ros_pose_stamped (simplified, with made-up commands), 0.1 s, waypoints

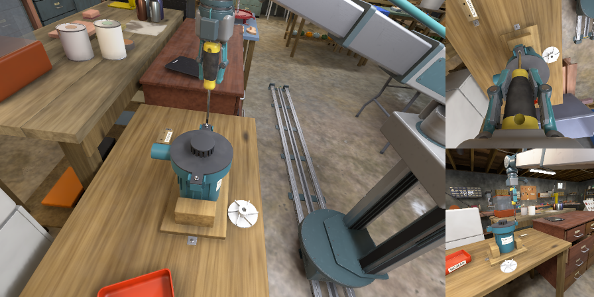R 803 58 374, 0 0 -100, -97 24 0, 32. Base. Camera 777 561 607, -4 -73 -69, -99 -5 11
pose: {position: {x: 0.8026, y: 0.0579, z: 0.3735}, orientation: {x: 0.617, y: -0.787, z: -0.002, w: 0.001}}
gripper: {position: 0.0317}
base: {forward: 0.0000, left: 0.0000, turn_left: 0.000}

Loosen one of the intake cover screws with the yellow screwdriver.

pose: {position: {x: 0.7975, y: 0.0611, z: 0.3736}, orientation: {x: 0.219, y: -0.976, z: -0.002, w: 0.001}}
gripper: {position: 0.0234}
base: {forward: -0.0001, left: -0.0003, turn_left: 0.000}
